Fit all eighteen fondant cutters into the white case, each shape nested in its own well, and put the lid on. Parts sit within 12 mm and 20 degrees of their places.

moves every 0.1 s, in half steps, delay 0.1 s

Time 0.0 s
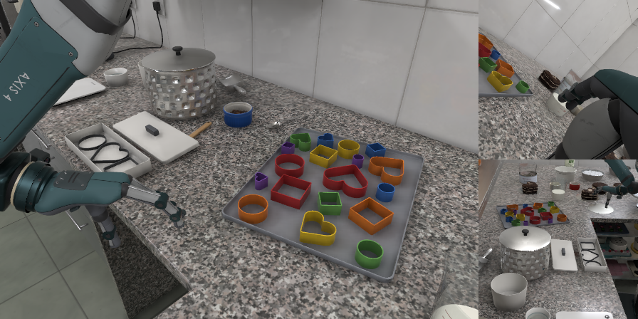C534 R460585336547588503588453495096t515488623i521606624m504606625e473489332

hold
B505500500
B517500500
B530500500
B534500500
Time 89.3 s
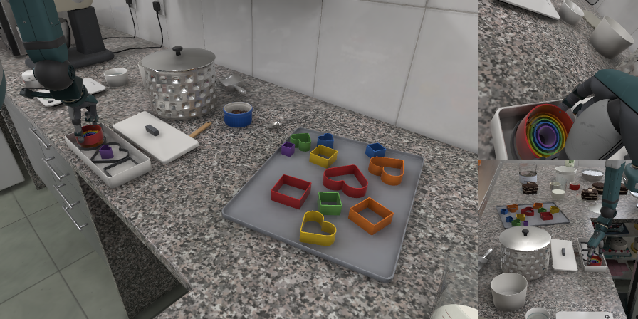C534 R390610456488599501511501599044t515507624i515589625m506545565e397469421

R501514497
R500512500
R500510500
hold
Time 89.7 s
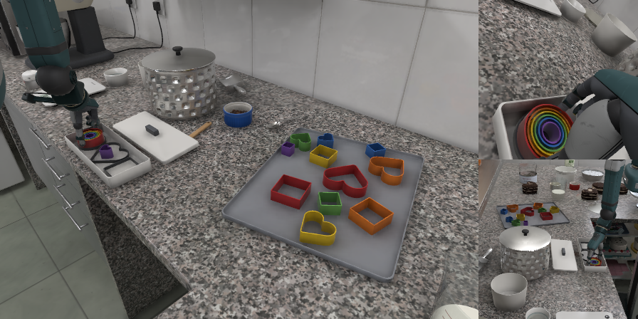C534 R390612456488599501512501599044t515507624i515589625m506545565e397472422

hold
hold
Rt501504500i500496500
Rt500501500i500499500
Rt500498500i500502500
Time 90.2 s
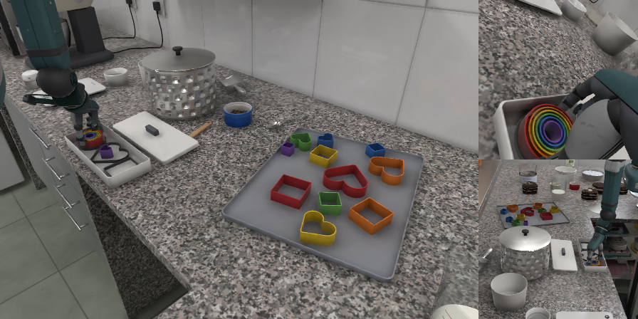C534 R390613456488599501512501599044t515507624i515589625m506545565e397473422

Rt500496500i500504500
Rt500493500i500506500m500499502
Ri500503500m500499505
Rt500497500m500500506
R500502500m500500506
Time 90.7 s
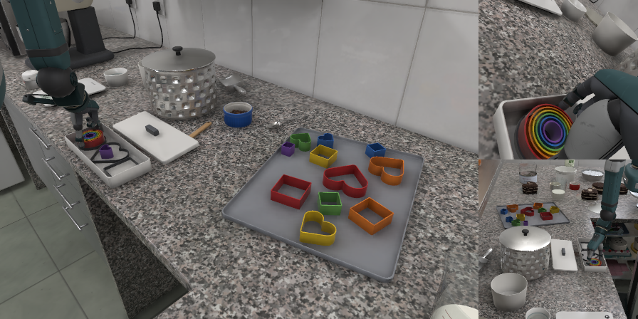C534 R390613456488599501512501599053t515501624i515595625m506544567e397473422

Rm500500504
Rm500500503
hold
hold
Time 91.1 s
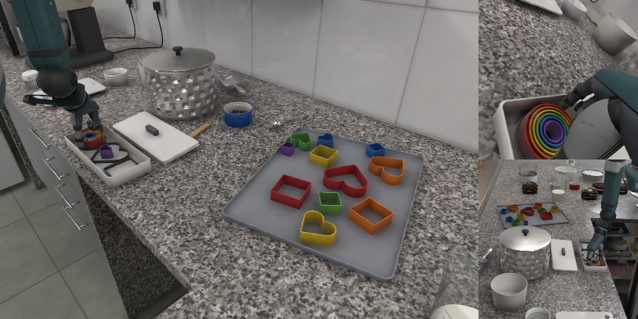C534 R390613456488599501512501599054t515500624i515594625m506544574e397473422

R500474500
R506450499500502500500
R530448498500508500500
R559464495501518502500t500506500i500493500
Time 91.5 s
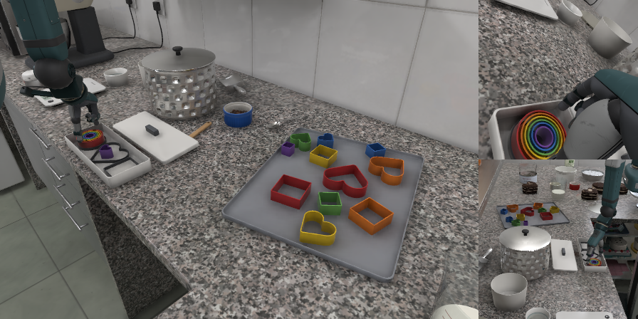C534 R391607456488599501513501599054t515500624i515594625m506544574e397468421

R587480493502526504500t500513500i500487500
R604492492502532504500t500512500i500487500
R612496491502534504500t500502500i500497500
R615498492502534504500t501506500i501494500m500500498
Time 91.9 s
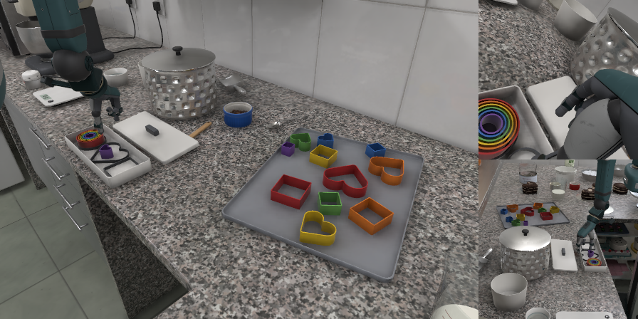C534 R409603455486599505532500595036t515511624i515582625m506544574e408464419

R617500491502532504500t500499500i500498500m500499500
R617500491502532504500t500504500i500494500m500500499
R619500490503532503500i499500500m500500501
R616500489503532503500t500504500i500497500
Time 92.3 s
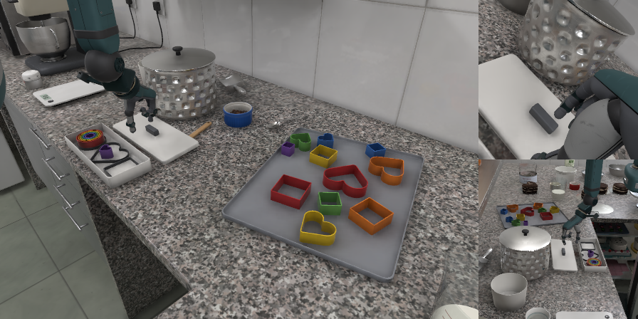C534 R432603453484598510554500584032t515513624i515578625m506544573e424464416

R616500489503530503500t500501500i500502500
R616500489503530501500
R616500489503528501500
R616500489503528501500
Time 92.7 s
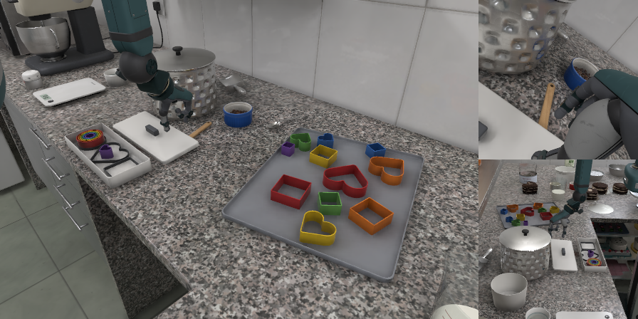C534 R456603452485598516571500570031t515515624i515579625m506544574e438465410

R615500487503528501500
R615500487503526503500
R615500487504524500500
R615500487504524500500
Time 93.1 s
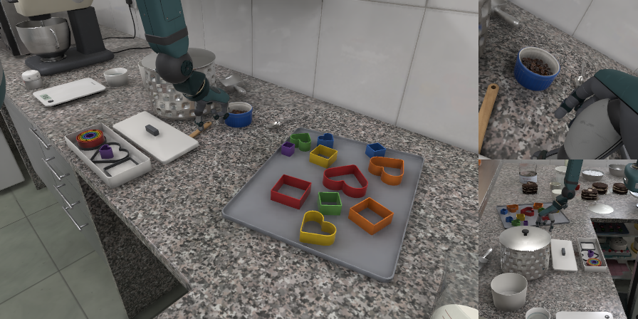C534 R480603450486597520583500555031t515515624i515579625m506544574e450467404

R613500488505524502500
R614498490503522503500
R613498488503522501500
R613498488504520500500
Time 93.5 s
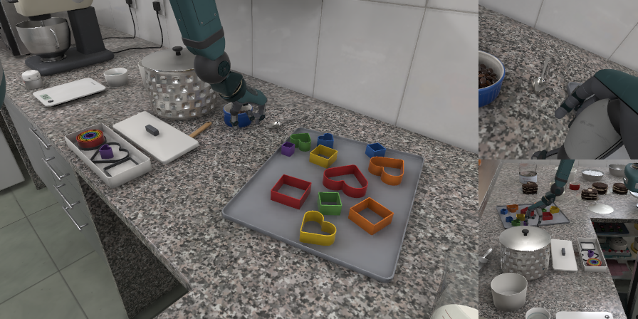C534 R503603449489596525592500540031t515515624i515579625m506544574e459472398

R613500488504520500500
R613500488504520500500
R612500486504518500500
R611502487504518500500
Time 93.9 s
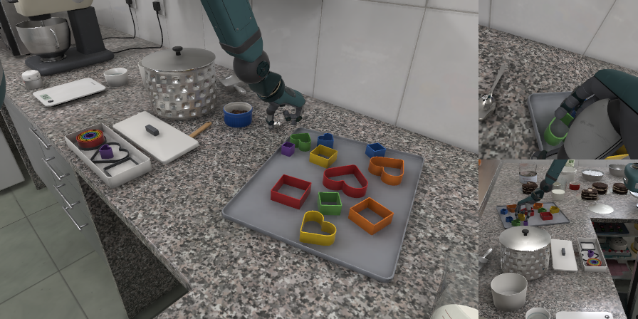C534 R527603447491595530596500527032t515515624i515579625m506544574e466479392

R605506490504516500500
R594510490504514500500
R573520491504512498500
R549526493504508498500
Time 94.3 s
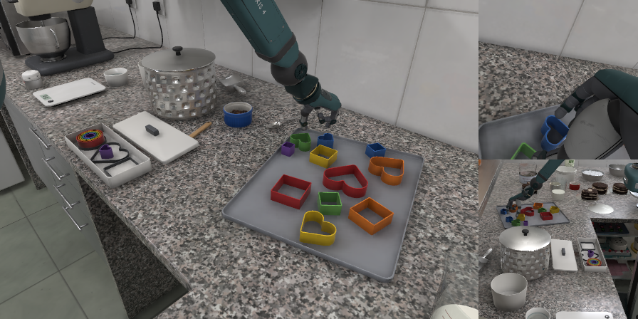C534 R548605445494594533599501516032t515515624i515579625m506544574e471491387

R527518497
R510506498
hold
hold
